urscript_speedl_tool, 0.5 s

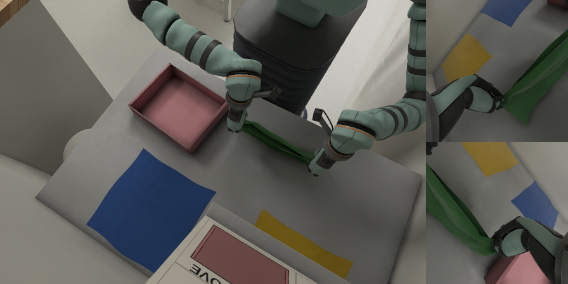R 60 705 338, 21 90 39, -41 44 -80, 0, tips 12 43 100, 18 51 105, 3 48 105. L 257 706 219, 23 90 38, 47 -44 77, 0, tips 18 -45 100, 17 -54 106, 4 -38 100. Base. Camera 1598, -3 93 36, 100 3 0

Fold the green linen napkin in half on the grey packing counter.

speedl(in_tool([-0.009, 0.082, -0.020, -0.01, 0.00, 0.00]), a=5) # right
rq_move(255) # right
set_thumb([0.000, 0.000, 0.000]) # right
set_index([0.000, 0.000, 0.000]) # right
set_middle([0.000, 0.000, 0.000]) # right
speedl(in_tool([0.004, -0.083, -0.021, 0.01, 0.00, 0.00]), a=5) # left
rq_move(255) # left
set_thumb([0.000, 0.000, 0.000]) # left
set_index([0.000, 0.000, 0.000]) # left
set_middle([0.000, 0.000, 0.000]) # left
set_base([0.000, 0.000, 0.000])
